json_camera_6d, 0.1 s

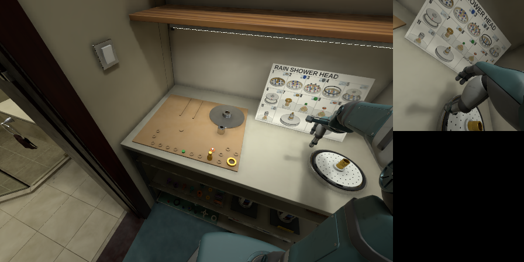R 483 30 630, 0 70 71, 58 -58 57, 63, tips 15 8 124, 24 86 125, 6 86 125. Base. Camera 581, 0 -70 -71
{"arm": {"position": [0.483, 0.030, 0.630], "rotation": [-0.816, -0.411, 0.407, 0.578, -0.582, 0.571], "gripper": 0.063, "thumb": [0.015, 0.008, 0.124], "index": [0.024, 0.086, 0.125], "middle": [0.006, 0.086, 0.125]}, "base": [0.000, 0.000, 0.000]}

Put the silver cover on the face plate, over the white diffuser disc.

{"arm": {"position": [0.440, 0.005, 0.659], "rotation": [-0.872, -0.348, 0.345, 0.490, -0.622, 0.610], "gripper": 0.063, "thumb": [0.015, 0.007, 0.124], "index": [0.024, 0.086, 0.125], "middle": [0.006, 0.086, 0.126]}, "base": [0.000, 0.000, 0.000]}
